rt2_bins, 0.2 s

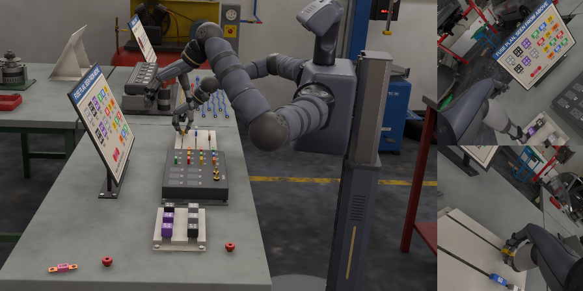R 580 -301 841, 0 0 -100, 97 22 0, 7, tips 15 34 124, 24 56 126, 6 57 125, -10 41 66, -21 39 60. L 462 355 1146, 0 0 -100, -100 0 0, 96, tips 15 12 123, 21 -106 124, 4 -106 125, -13 -107 122, -28 -104 102. Base. Camera 102 1726 1554, 15 -93 -35, -98 -18 5

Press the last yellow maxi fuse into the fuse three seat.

0 128 129 138 128 128 128 255 128 128 128 128 128 128 128 129 128 128 128 128 128 128 128 128 128 128 128 128 128 0 128 128 128 128 128 128 128 128 128 128 128 128 128 128 128 128 128 128
